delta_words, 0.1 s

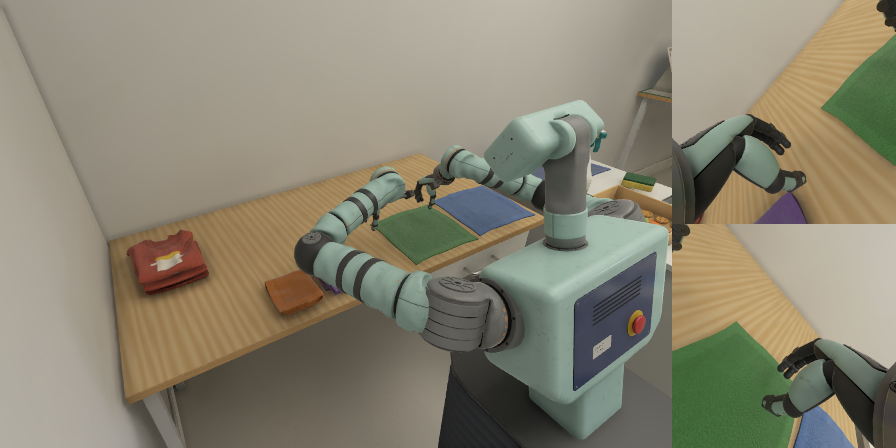R 257 636 1079, -1 100 2, -50 -2 86, 35, tips 13 15 104, 18 64 105, 3 63 105. L 71 636 970, -1 100 1, 51 2 -86, 35, tips 13 -15 104, 18 -63 105, 3 -63 105. Base. Camera 1523, -2 55 84, 100 4 0

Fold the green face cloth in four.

R right 1 away 1t500500500i500500500m500500500 L right 1 away 1 tipaway 0t500500500i500500500m500500500 B498453492
